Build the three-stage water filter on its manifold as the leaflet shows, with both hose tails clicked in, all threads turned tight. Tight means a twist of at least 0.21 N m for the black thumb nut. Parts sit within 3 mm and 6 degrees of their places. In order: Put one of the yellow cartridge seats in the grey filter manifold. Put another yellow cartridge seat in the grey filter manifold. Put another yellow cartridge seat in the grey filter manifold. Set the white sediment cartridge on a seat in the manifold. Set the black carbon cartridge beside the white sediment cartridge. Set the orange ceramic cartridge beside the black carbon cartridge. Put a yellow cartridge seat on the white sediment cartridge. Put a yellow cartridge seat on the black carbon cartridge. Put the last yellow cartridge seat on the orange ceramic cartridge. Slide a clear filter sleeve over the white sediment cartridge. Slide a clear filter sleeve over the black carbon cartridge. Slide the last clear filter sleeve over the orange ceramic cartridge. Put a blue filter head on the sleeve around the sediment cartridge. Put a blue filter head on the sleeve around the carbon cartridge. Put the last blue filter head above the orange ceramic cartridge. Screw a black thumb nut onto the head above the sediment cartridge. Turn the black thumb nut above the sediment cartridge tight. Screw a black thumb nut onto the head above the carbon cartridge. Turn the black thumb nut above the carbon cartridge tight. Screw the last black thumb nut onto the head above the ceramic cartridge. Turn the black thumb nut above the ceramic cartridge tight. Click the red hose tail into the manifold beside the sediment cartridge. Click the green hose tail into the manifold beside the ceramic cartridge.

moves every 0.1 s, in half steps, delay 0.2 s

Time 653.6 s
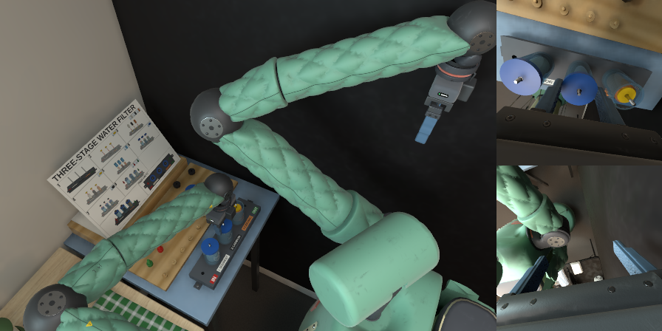C550 R595637392500600499552501586110e484632396 L475767407500600500547500588057e401687309

hold
L500494498
L498480500
L494464507
L480456530e505486505
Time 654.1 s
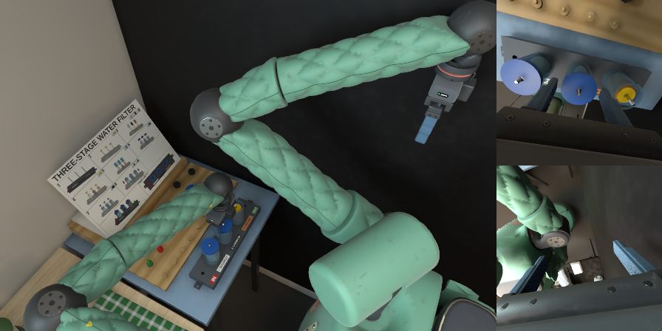C550 R595637392500600499552501586110e484632396 L475766407500600500547500588071e401687309

L465464555e510492519
L449484578e510512532
L442510588e512530542
L439528592e514540549
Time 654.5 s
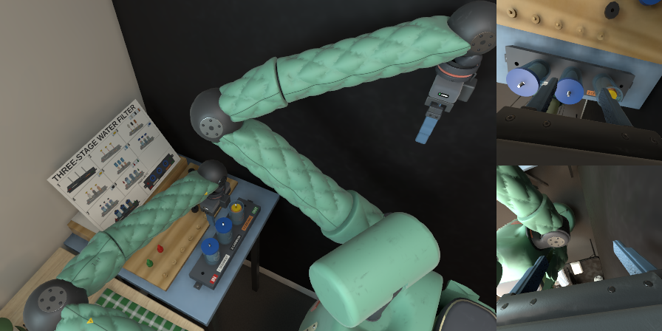C550 R595637392500600500552500586110e484632396 L468760417500600500547500588071e403684312

L440538588e518542552
L440546588
L441548586
L444550583
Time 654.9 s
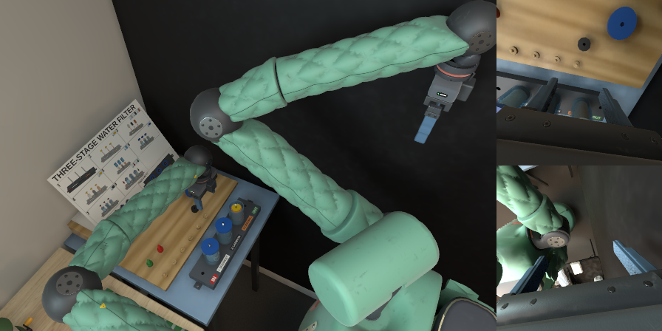C550 R595637392500600499552501586110e484632396 L455767436501600499547500588071e406691322

L447552579
L453550571
L461544556
L474530539
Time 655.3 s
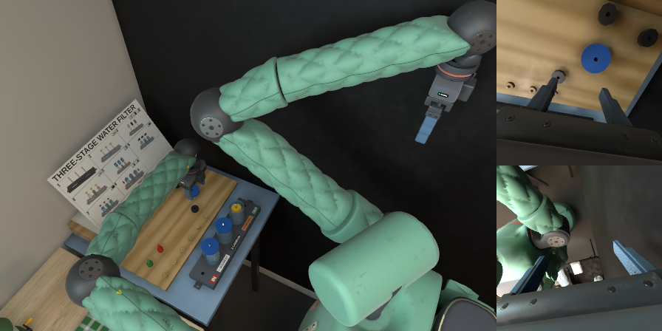C550 R595637392500600499552501586110e484632396 L444778453501600499547500588071e411701333

L484520523
L493508511
hold
hold
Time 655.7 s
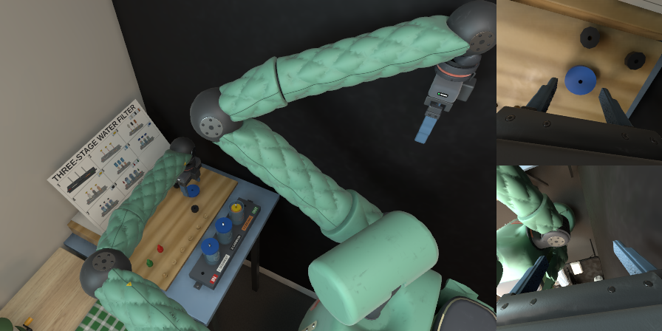C550 R595637392500600499552501586110e484632396 L440783459500600500547500588071e414705337

hold
L500512498
L500528498502498500500
L502532499
L500522498
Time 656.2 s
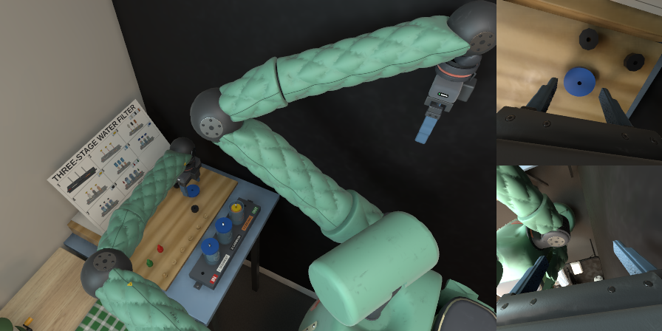C550 R595637392500600499552501586110e484632396 L440785459500600500547500588071e414706337

L500510498
hold
hold
hold
